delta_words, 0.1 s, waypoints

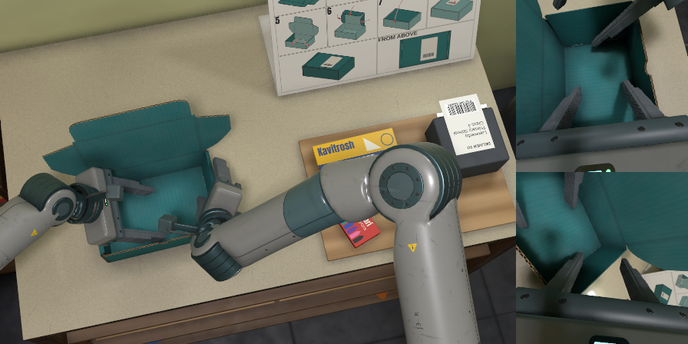R -85 1267 403, -11 73 67, 38 -60 71, 74. L -201 1305 353, 51 85 14, 26 0 -97, 83. Base. Camera 1324, 0 95 32, 100 0 0

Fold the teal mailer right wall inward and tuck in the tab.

R right 3 up 7 away 3 tipaway 7 ccw 11 tipright 14 close 2 L left 10 down 17 near 3 tipnear 1 tipleft 3 open 1 B500500500
